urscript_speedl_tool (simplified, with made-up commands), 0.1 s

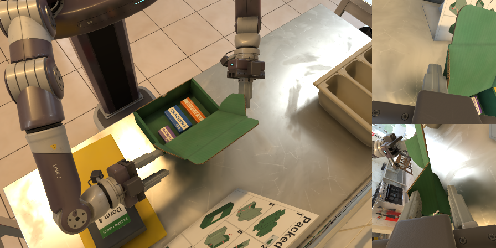R -43 627 226, 74 30 60, 29 67 -69, 44. L 190 623 406, 0 55 -84, -93 -31 -20, 0. Base. Camera 776, 3 88 48, 100 -4 0

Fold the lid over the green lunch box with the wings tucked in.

right: speedl(in_tool([0.031, -0.023, 0.108, 0.12, 0.02, -0.05]), a=5)
right: rq_move(135)
left: speedl(in_tool([-0.002, 0.050, 0.036, 0.00, 0.00, 0.00]), a=5)
left: rq_move(255)
set_base([0.000, 0.000, 0.00])
